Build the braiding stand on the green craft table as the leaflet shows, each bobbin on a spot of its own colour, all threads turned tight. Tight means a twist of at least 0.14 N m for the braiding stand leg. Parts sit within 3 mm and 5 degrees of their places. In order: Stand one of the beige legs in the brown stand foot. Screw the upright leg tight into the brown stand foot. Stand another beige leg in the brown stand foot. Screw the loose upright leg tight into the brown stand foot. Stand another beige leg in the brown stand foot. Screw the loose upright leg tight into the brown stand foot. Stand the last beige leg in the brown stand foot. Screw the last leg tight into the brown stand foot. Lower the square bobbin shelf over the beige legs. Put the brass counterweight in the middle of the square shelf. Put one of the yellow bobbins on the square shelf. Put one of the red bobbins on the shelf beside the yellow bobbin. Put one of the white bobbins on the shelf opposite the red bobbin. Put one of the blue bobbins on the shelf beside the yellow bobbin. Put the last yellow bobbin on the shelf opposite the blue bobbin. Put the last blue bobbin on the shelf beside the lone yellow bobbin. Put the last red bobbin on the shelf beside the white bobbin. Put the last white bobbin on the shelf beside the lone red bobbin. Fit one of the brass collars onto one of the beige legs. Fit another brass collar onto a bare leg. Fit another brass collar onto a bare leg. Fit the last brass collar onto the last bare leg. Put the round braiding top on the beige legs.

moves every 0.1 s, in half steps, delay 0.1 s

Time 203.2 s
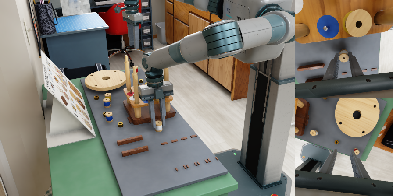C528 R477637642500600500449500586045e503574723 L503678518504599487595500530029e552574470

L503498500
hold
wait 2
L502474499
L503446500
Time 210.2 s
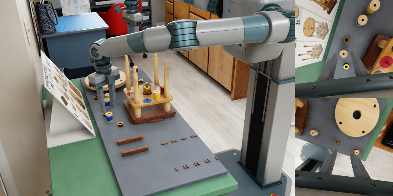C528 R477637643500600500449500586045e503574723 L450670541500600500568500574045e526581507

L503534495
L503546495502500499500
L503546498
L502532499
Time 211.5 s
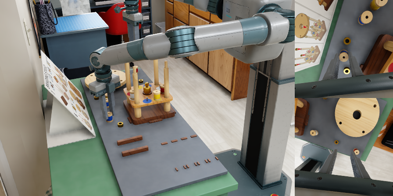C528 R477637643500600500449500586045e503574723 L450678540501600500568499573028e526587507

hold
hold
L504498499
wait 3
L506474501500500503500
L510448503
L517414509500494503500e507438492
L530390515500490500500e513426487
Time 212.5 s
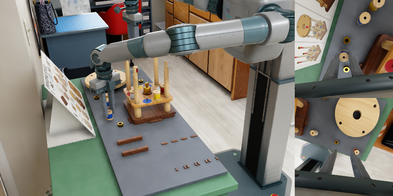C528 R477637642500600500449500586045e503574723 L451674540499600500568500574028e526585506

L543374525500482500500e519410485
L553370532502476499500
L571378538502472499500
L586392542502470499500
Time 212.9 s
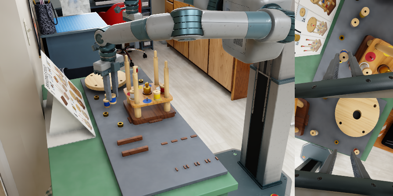C528 R477637643500600500449500586045e503574723 L456658544499600500562501579028e529571503

L606414544500470497500
L623438546500470497500
L635462542500468497500
L638480529502468499500e546444461
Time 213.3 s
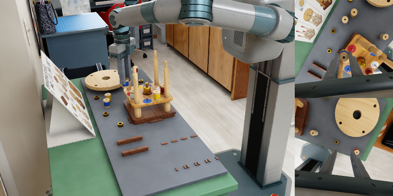C528 R477637642500600500449500586045e503574723 L473642552499600500546501589028e536557498

L621494489502466499500
L597502449502466499500
L563516425500470497500
L533532423502478499500
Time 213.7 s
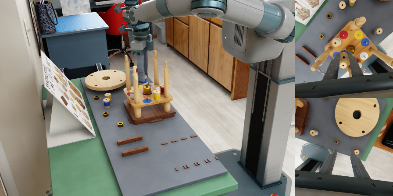C528 R477637643500600500449500586045e503574723 L490641550499600500530501596028e544549490

L515546442
L507552464499494498500
L504538482
hold
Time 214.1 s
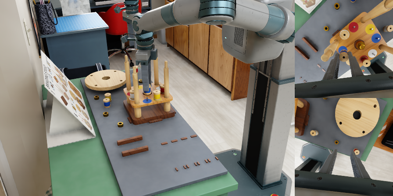C528 R477637642500600500449500586045e503574723 L493648541500600500522500597028e548552482

L503508498
hold
hold
L502498499501500502500
hold
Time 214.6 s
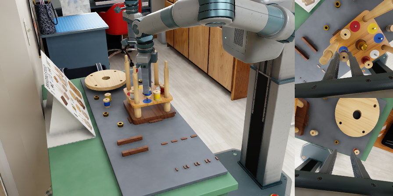C528 R477637642500600500449500586045e503574723 L493650540500600500522500598028e548553482

hold
hold
L500500497
L499502498
L499506498
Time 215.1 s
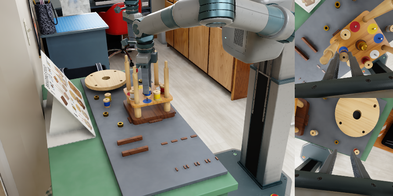C528 R477637642500600500449500586045e503574723 L493650540499600500522500598028e548553481

L499508498
L502510499
L502512499
L504512499
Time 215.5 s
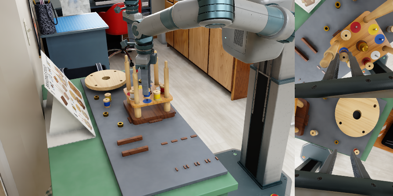C528 R477637642500600500449500586045e503574723 L492651540499600500522500598028e548554482

L504514499
L503512500
L502512499
L502512499
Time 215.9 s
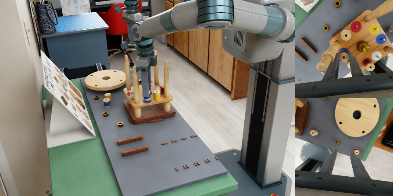C528 R477637642500600500449500586045e503574723 L492654540499600500522500598028e547556482

L502512499
hold
hold
hold
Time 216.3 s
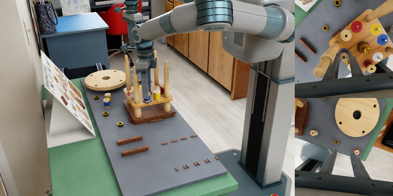C528 R477637642500600500449500586045e503574723 L492656540499600500522500598028e546557482

hold
L504500499500500500510
hold
hold
hold
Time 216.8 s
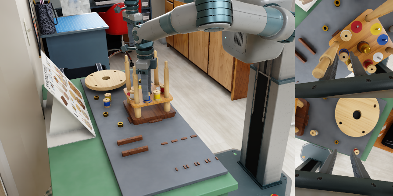C528 R477637642500600500449500586045e503574723 L492656540499600500522500598038e546557482

R499500493 L503486498
R495504484500498500500 L503466498
R486514466500496500500 L510438490e519466495
R473528443500492500500 L520414477e536452484
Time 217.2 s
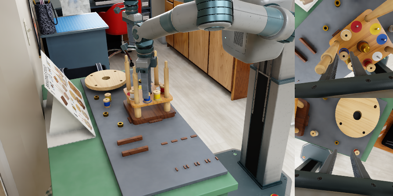C528 R476637642500600500449500586045e503574723 L492655540500600500522500598038e547556481

R460540420500488500500 L538410455
R451550402500484500500 L557422430
R443554389500484500500 L569444410500500500503
R441558383500482500500 L575464395
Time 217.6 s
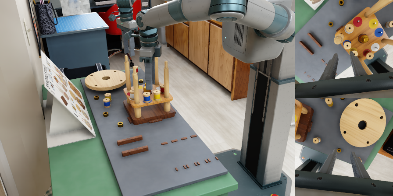C528 R470643631500600500445500583045e496575712 L497642535499600500522500598038e555549477

R440558382500484500500e448524376 L576478387e599504422
R438558383500484503500 L574488383e601512425
R438558383500484503500 L571494380500500497500e604516428
R438558383500482503500 L571496380
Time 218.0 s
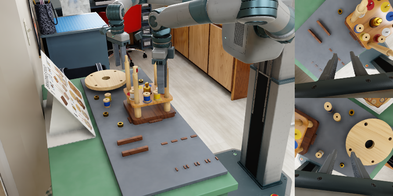C528 R461652613501600501437500578045e487579694 L508637517499600500522500598041e571548463

R440560385498482501500 L570498379499500498503
R441560389498480501500 L568498380499500498500
R449560403497484502500 L567498384
R460554427498488504500 L561498393
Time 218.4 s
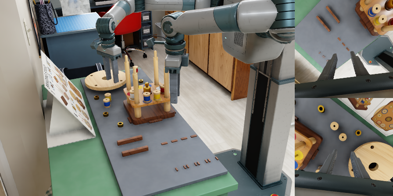C528 R449663593502600501429501570045e482585673 L519637496499600500522500598044e589552452

R474542451 L553498412e576524471
R486526476 L539498436e554518481
L526498462
L514496482
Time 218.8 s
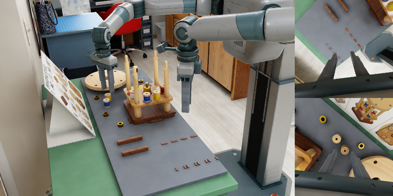C528 R445670585500600500426500568045e481590662 L527637482500600500522500598044e603557446

hold
hold
hold
hold
hold
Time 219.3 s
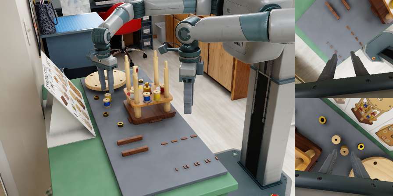C528 R445670585500600500426500568045e481590661 L528637480500600500522500598044e606558445

hold
L501498504
R501498507 L499498506
L498498507
R501498507
hold
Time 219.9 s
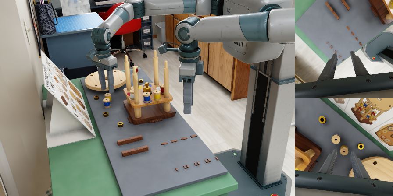C528 R445670585500600500426500568045e481590662 L528637480500600500522500598044e605558446

hold
L502496503
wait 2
R500508503
R497526500
R497542500
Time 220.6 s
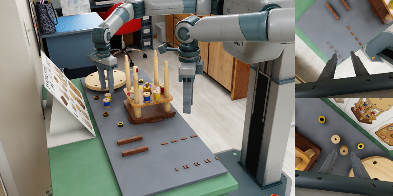C528 R445670585500600500426500568045e481590662 L528637480500600500522500598044e605558446

R500548500
R501538502
hold
R501510502
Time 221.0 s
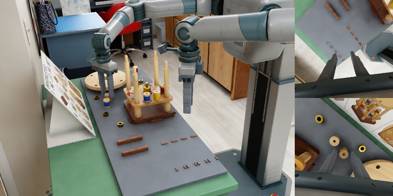C528 R444677585500600500426500568045e481594661 L528637480500600500522500598044e605558446

hold
hold
R501498504499500498478
hold
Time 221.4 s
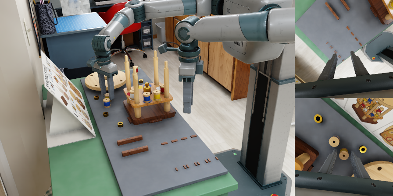C528 R444678585500600500426500568045e481595660 L528637480500600500522500598044e605558446

R501498504
hold
hold
hold
R503474500501502502500
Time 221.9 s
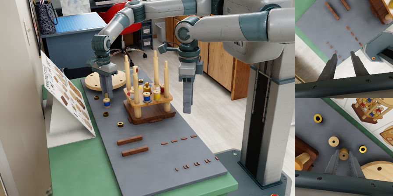C528 R444678585501600500426501568028e481595661 L528637480500600500522500598044e605558446

R503446500
R511408501
R522384503 L502498503
R548374506500504500500
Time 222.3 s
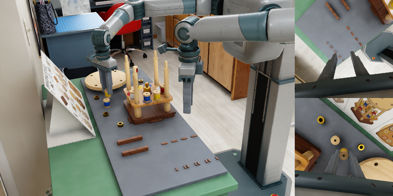C528 R444672585500600500427500568028e481592661 L528637480500600500522500598044e605558446

R573380509500510500500
R600400513500514500500e505438532
R620418513502518499500e507444535
R634434512502520499500e508450529
